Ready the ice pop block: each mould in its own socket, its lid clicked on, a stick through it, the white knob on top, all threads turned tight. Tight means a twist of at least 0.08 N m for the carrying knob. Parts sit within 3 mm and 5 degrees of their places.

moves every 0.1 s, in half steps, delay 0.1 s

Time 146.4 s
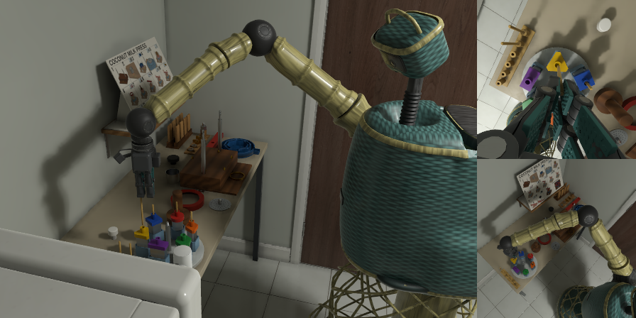C528 R433690555500600500501500600005e519584625

R499538498
R500552500
R500566500e482524491
R500570500e481528489
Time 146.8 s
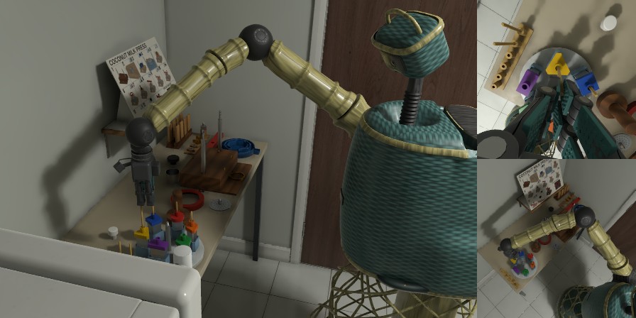C528 R433698555501600501501499600005e516588624

R500572500e480532492
R500566500e481530493
R500548500e486522493
R502528499500500500500e492512496
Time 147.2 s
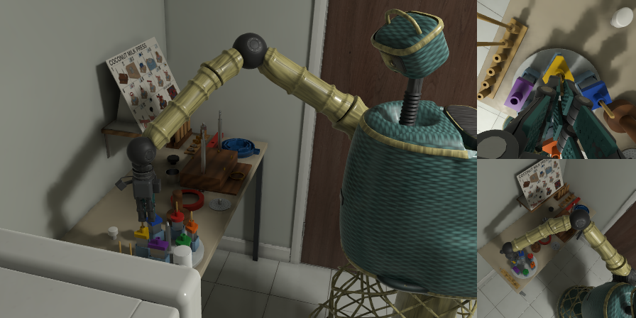C528 R432714555501600501501499600005e512595622

R502512499e496506498
hold
hold
R500500500500500500500
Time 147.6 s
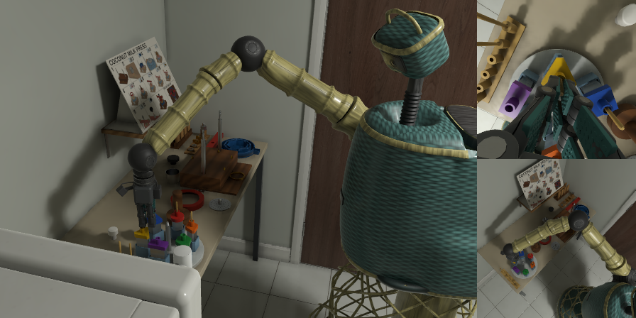C528 R433717555500600501501499600005e511596621

hold
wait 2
R500500500500500500513
hold
hold
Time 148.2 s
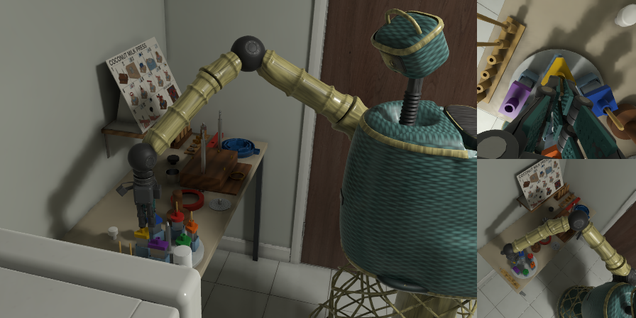C528 R432717555500600501501499600006e511596621

hold
R502496499
R502484499
R502468499499500498500
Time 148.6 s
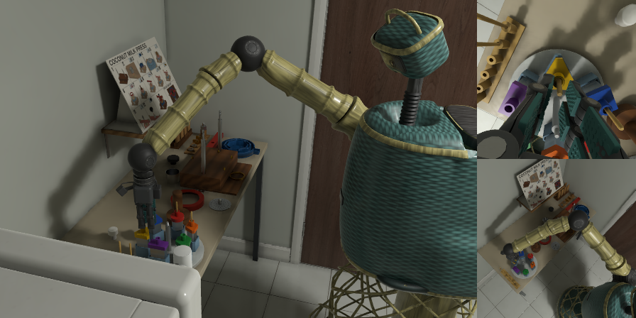C528 R432717555500600501501499600019e511596621

R500454500
R497448492500500500509
R493448471
R490454442497500499500
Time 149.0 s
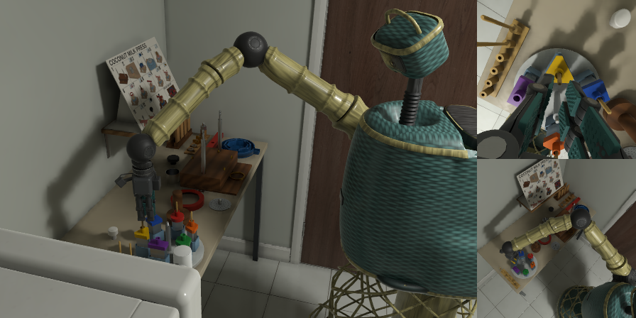C528 R432708554501600500501500600019e513593623

R486468411
R485486399497500499500e484516426
R489510401496500501500e481524429
R493526425e482528445
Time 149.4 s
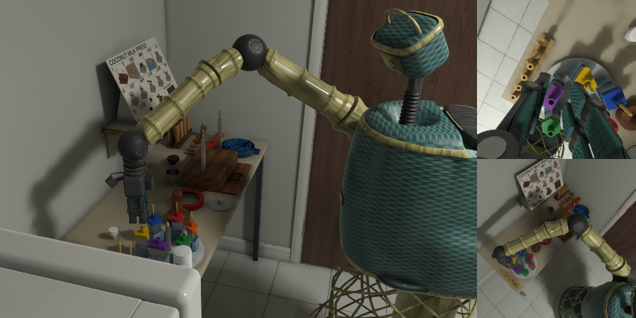C528 R429701537501600498501502600028e511594611

R496532459
R499526484
R499512496
hold
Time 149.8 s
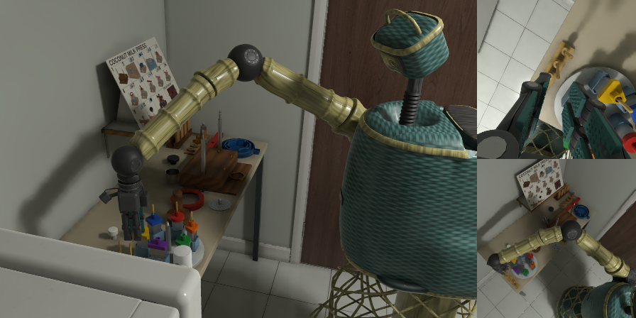C528 R428707526501600497501503600028e508599603

hold
R502508499500500500491
R502516499
R502528499
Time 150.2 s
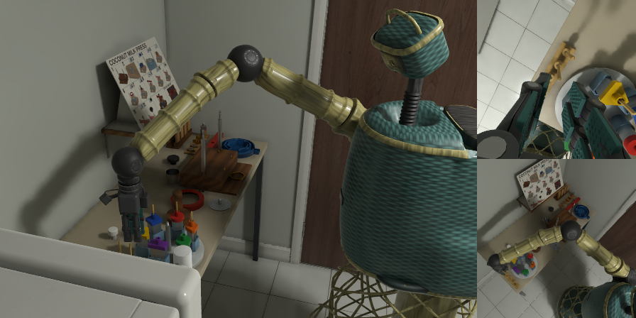C528 R428707526501600497501503600023e508599603

R502538499
R501544497498500501500
R499542498
R500532500
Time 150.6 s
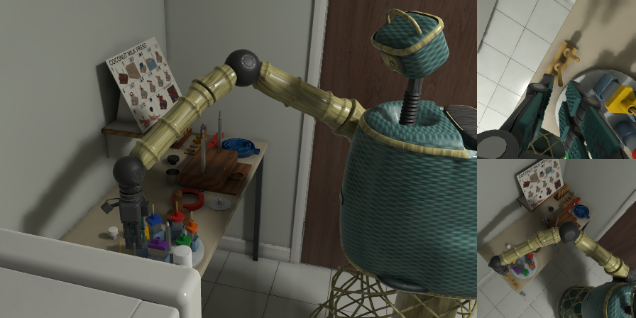C528 R429715526501600496501504600019e506603602

R500520500
R502508499
R502502499500500500481
hold
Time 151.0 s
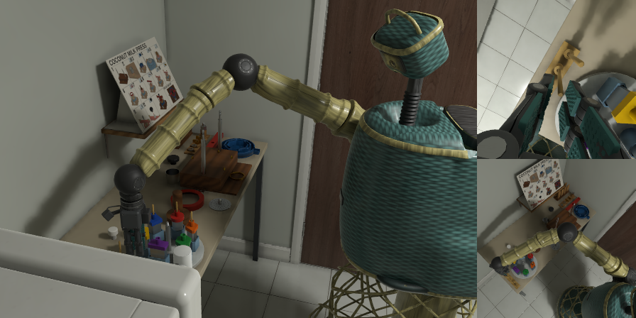C528 R429721526501600496501504600019e505606602

hold
hold
R500496500
R500482500
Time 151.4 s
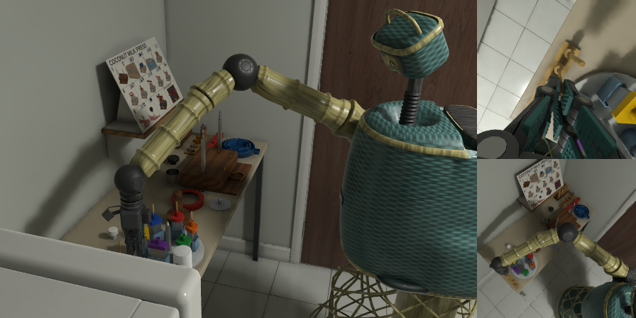C528 R429721526501600496501504600005e505606602

R500466500
R501450502e513472501
R505440504e517464503
R521432510502500499500
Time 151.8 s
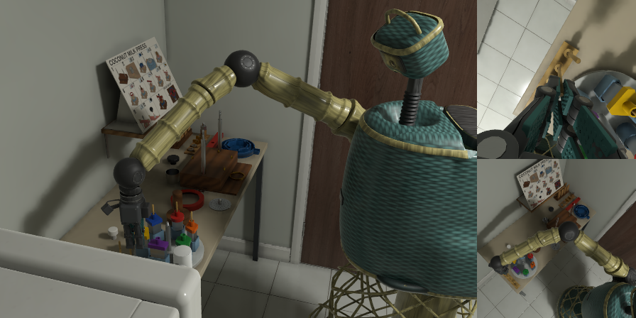C528 R429714526500600496501504600005e506602603

R541428518
R567422525503500501500
R587420533504500499500
R600434541504500499500e566412545
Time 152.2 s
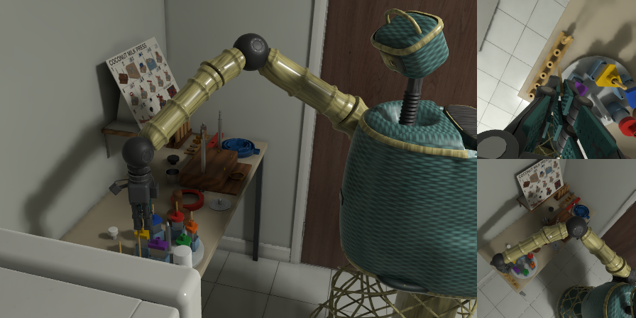C528 R437698529500600497501503600005e514589608

R603452549504500499500e569420548
R596470556e563438554
R582486558e551458555
R555506542
